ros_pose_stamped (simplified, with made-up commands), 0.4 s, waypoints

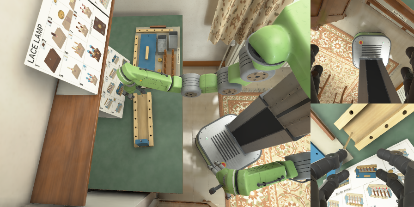R 535 -498 190, 2 -12 -99, 89 46 -4, 44, tips 18 -30 147, 18 30 147, -18 30 147, -18 -30 147. L 373 118 221, 0 0 -100, 0 -100 0, 126, tips 18 74 147, 18 -74 147, -18 -74 147, -18 74 147. Base. Camera 559 -8 1213, -9 -33 -94, -88 46 -8
right_pose: {position: {x: 0.5345, y: -0.4976, z: 0.1903}, orientation: {x: 0.519, y: 0.852, z: -0.048, w: 0.038}}
right_gripper: {position: 0.0436}
right_thumb: {thumb_x: 0.0185, thumb_y: -0.0297, thumb_z: 0.1467}
right_index: {index_x: 0.0184, index_y: 0.0300, index_z: 0.1467}
right_middle: {middle_x: -0.0184, middle_y: 0.0298, middle_z: 0.1467}
right_ring: {ring_x: -0.0184, ring_y: -0.0299, ring_z: 0.1466}
left_pose: {position: {x: 0.3730, y: 0.1177, z: 0.2212}, orientation: {x: 1.000, y: 0.000, z: -0.001, w: 0.001}}
left_gripper: {position: 0.1261}
left_thumb: {thumb_x: 0.0184, thumb_y: 0.0740, thumb_z: 0.1466}
left_index: {index_x: 0.0184, index_y: -0.0741, index_z: 0.1465}
left_middle: {middle_x: -0.0184, middle_y: -0.0741, middle_z: 0.1465}
left_ring: {ring_x: -0.0184, ring_y: 0.0741, ring_z: 0.1465}
base: {forward: 0.0000, left: 0.0000, turn_left: 0.000}

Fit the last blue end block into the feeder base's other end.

right_pose: {position: {x: 0.4926, y: -0.6230, z: 0.1527}, orientation: {x: 0.641, y: 0.760, z: -0.067, w: 0.080}}
right_thumb: {thumb_x: 0.0185, thumb_y: -0.0297, thumb_z: 0.1466}
right_index: {index_x: 0.0184, index_y: 0.0301, index_z: 0.1467}
right_middle: {middle_x: -0.0184, middle_y: 0.0299, middle_z: 0.1467}
right_ring: {ring_x: -0.0184, ring_y: -0.0300, ring_z: 0.1465}
left_pose: {position: {x: 0.3730, y: 0.1176, z: 0.2211}, orientation: {x: 1.000, y: 0.000, z: -0.001, w: 0.000}}
base: {forward: -0.0001, left: 0.0000, turn_left: 0.000}
